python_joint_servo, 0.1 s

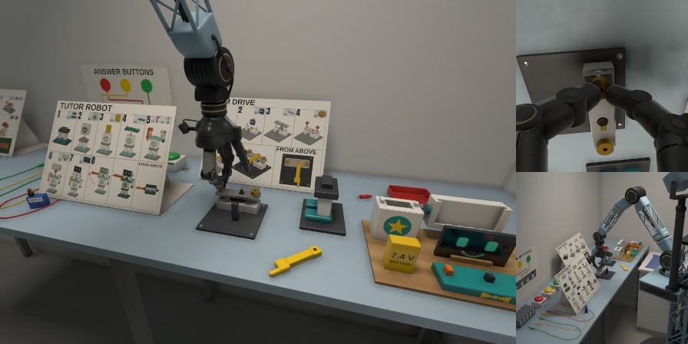R joints -1 34 4 111 -4 31 -3, 686 46 88, 6 1 -100, 98 19 6, 3, tips 0 -13 173, 30 94 176, 0 13 176, -30 99 175. Torso joints 491. Base. Camera 248 -341 369, 78 48 -41, 53 -85 0
arm.servo_j([-0.014, 0.597, 0.072, 1.944, -0.070, 0.546, -0.058])
arm.gripper.move(0.003)
arm.move_thumb(0.000, -0.013, 0.173)
arm.move_index(0.030, 0.094, 0.176)
arm.move_middle(0.000, 0.013, 0.176)
arm.move_ring(-0.030, 0.099, 0.175)
torso.move(0.491)
base.move(0.000, 0.000, 0.000)

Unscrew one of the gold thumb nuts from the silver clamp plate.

arm.servo_j([-0.014, 0.607, 0.072, 1.946, -0.070, 0.535, -0.060])
arm.gripper.move(0.000)
arm.move_thumb(0.000, -0.008, 0.172)
arm.move_index(0.030, 0.095, 0.176)
arm.move_middle(0.000, 0.001, 0.172)
